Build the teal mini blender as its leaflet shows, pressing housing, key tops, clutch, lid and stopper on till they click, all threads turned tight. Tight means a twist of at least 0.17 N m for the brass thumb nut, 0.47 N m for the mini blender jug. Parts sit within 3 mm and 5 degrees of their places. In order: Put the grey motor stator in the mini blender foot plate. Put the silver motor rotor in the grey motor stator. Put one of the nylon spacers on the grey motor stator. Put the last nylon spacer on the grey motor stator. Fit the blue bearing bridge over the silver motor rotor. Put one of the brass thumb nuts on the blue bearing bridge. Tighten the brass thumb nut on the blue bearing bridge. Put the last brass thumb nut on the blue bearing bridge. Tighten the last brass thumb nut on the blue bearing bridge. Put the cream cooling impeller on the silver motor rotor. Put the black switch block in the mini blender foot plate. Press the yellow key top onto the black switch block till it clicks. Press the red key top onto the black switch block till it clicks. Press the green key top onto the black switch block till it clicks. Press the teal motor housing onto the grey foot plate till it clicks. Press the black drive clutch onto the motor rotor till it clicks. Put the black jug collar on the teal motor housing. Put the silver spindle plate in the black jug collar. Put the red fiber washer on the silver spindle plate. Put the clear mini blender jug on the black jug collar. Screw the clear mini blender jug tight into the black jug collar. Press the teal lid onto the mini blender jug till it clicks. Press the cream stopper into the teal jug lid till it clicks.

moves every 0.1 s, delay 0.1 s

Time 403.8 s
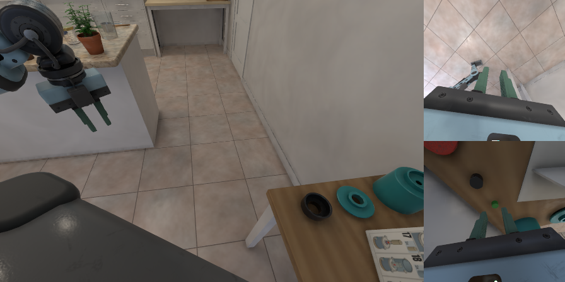C548 R678627259505592540401501511032e637548177 L428574330500600500573500569025e368540287 E522548

R500514508
R501527514501500500500
R501530515e503508523
R501522511
R501510506
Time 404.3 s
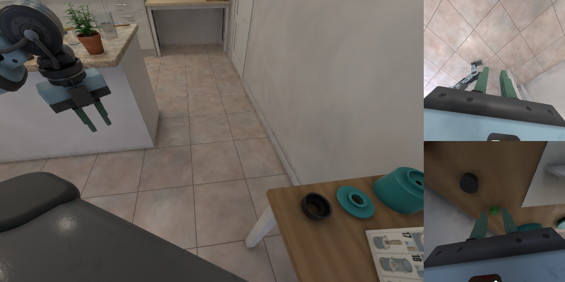C548 R678638265505591541401500511032e638552186 L428574331500600500573500569025e368540287 E522548

R500504501
R500500500
hold
R500500500500500500468
hold
hold
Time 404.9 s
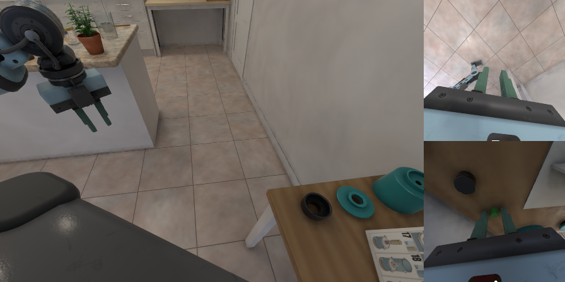C548 R678639265505591540401501511018e638552186 L428574331500600500573500569025e368540287 E522548

hold
R500499499
R500494498
R500486496
R499475491
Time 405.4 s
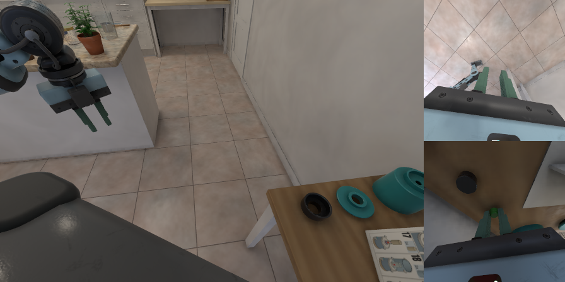C548 R678637264505591540401501511017e638552186 L428574331500600500573500569025e368540287 E522548

R498469487499499500500
R497471486498495501500
R495478487496489501500
R492481483492481500500
R490482477489475499500
